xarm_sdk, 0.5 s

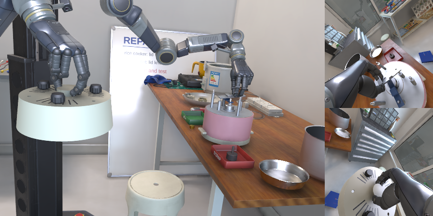R 408 -267 306, 0 0 -100, 99 15 0, 32, tips 14 23 124, 23 70 125, 7 71 125, -10 43 56, -22 42 51. L 491 505 200, 0 0 -100, -73 68 0, 15, tips 15 -32 124, 24 -61 125, 6 -64 126, -10 -43 56, -22 -42 51. Base. Camera 927 -674 460, -53 80 -28, 81 58 9
right.set_servo_cartesian([408.4, -267.3, 306.0, -179.9, 0.0, 98.4])
right.set_gripper_position(283)
right.move_thumb(14.1, 23.5, 124.2)
right.move_index(23.1, 69.7, 125.2)
right.move_middle(6.5, 71.1, 125.4)
right.move_ring(-10.0, 43.0, 55.7)
right.move_little(-21.8, 41.6, 50.9)
left.set_servo_cartesian([491.2, 505.1, 199.9, 180.0, -0.1, -133.2])
left.set_gripper_position(134)
left.move_thumb(15.4, -32.3, 124.1)
left.move_index(23.6, -61.3, 125.2)
left.move_middle(5.8, -63.6, 125.8)
left.move_ring(-9.9, -43.4, 55.5)
left.move_little(-21.7, -42.1, 50.7)
base.move(0.0, 0.0, 0.0)

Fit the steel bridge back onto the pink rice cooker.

right.set_servo_cartesian([408.2, -267.2, 306.6, -179.9, 0.0, 98.4])
right.set_gripper_position(147)
right.move_thumb(17.0, 51.2, 115.3)
right.move_index(21.2, 56.9, 121.9)
right.move_middle(6.1, 57.6, 120.1)
right.move_ring(-10.4, 42.6, 55.7)
right.move_little(-21.1, 40.7, 51.6)
left.set_servo_cartesian([490.9, 505.1, 196.9, 180.0, -0.4, -139.0])
left.set_gripper_position(4)
left.move_thumb(15.5, -43.7, 120.9)
left.move_index(22.7, -56.5, 123.8)
left.move_middle(5.7, -56.4, 123.1)
left.move_ring(-10.0, -43.7, 55.3)
left.move_little(-21.4, -42.1, 50.8)
